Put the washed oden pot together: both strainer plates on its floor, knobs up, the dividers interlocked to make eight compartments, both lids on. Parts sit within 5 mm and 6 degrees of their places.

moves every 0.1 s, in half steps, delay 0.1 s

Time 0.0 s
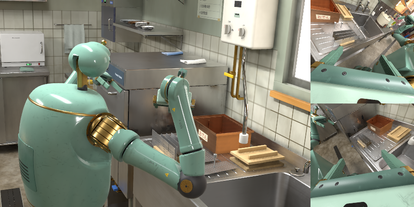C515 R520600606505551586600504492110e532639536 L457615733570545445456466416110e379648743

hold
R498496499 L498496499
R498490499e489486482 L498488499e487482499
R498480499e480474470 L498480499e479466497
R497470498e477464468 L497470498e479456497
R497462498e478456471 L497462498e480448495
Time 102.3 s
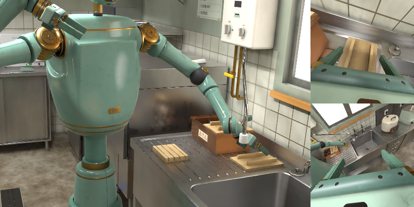C515 R445536581586551506504504400110e350562578 L630672700573560533542500409110e556594727

L499528502500504500500
L500538500500504500500
L498538499500504500500
L498532499
L498522499
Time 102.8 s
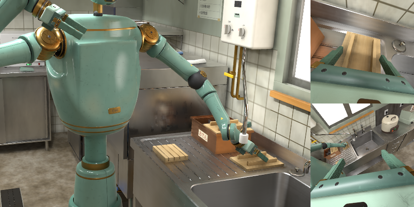C515 R445536581586551506504504400110e350562578 L630680701574560531539500408110e553598723

L498512499
L500504500
hold
L500500500
L500500500500500500460
L500500500500500500460
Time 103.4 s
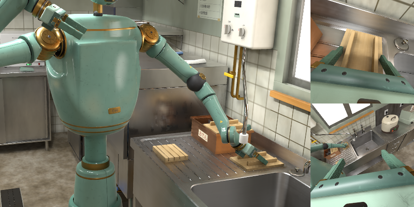C515 R445536581586551506504504400110e350562578 L630683700574560531539500408110e552600720

L499498502500500500460
L499498502500500500490
L500498500500500500490
L500498500500500500490
hold
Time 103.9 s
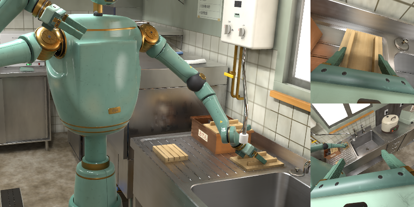C515 R445536581586551506504504400110e350562578 L630683700574560531539500408092e552600720

hold
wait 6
L500486500
L499474502e514478520
L499456502
L498440503
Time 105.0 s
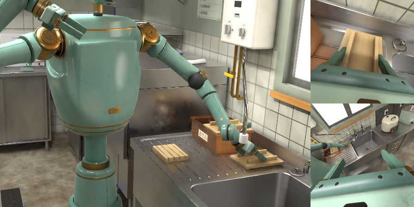C515 R445536581586551506504504400110e350562578 L629679700574560531538500408092e553598722

L491428508500502500500
L480424514500504500500
L464424526500506500500
L454428536497508501500
L446432542497508501500
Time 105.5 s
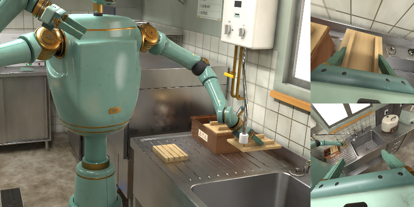C515 R445536581586551506504505400110e350562578 L624660704575561527535499406092e558585739

L443436548500506500500
L445448559500502500500
L452460572497494501500
L458474584497486501500
L464486595499478502500
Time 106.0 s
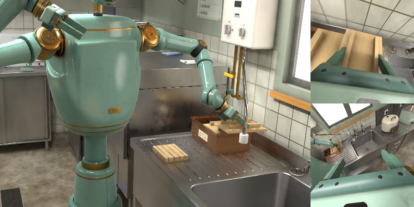C515 R445536581586551506504505400110e350562578 L609646719575561525534497406092e556566757

L467492601499474502500
L468496604500476500500
L468498604498484499500
L465500600497492501500
L465504597499504502500
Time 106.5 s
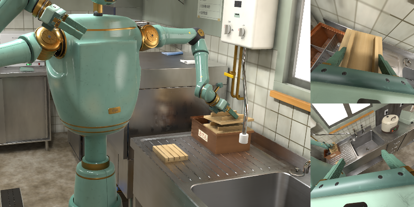C515 R445536581586551506504505400110e350562578 L600645746570562536550495413092e552553765

L465506593499514502500
L468506583499516502500e487464511
L472506572499516502500e487480511
L480504551498512499500e492490507
L487502530500506500500e500492500
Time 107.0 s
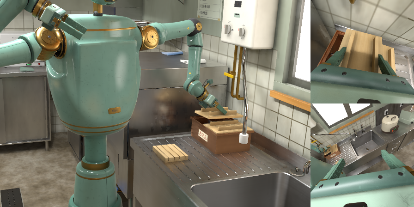C515 R445536581586551506504504400110e350562578 L592647768573563526538494408092e549542768

L495500516500502500500e500498500
L499500506500502500500
hold
hold
L499498502
hold
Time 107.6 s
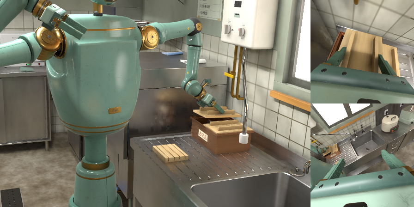C515 R445536581586551506504504400110e350562578 L591647771574563524536494407092e548541768

hold
hold
L496504507
L493510517
L489518526
L489524531
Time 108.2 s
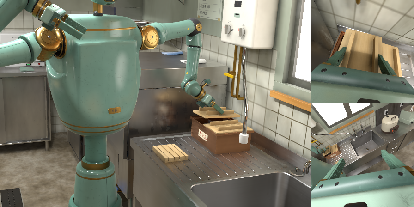C515 R445536581586551506504504400110e350562578 L590648773574563524536494407092e548542768

L493524524497502501500
L498520515
L501512510
L502506508
L501504505
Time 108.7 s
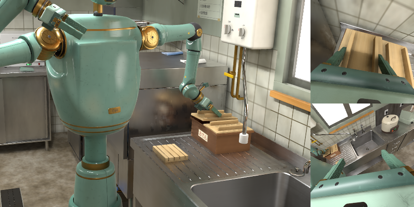C515 R445536581586551506504504400110e350562578 L589654779574563523535493407092e549547768

L501504505503500499500
L501504503505500499500
L500506500508498498500
L498508499508498498500
L498508499505500499500
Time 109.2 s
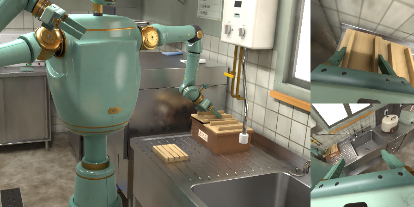C515 R445536581586551506504505400110e350562578 L590656779574562525535496406092e550550768

L498506499505500499500
L498506499
L498504499503500499500
L498502499
hold
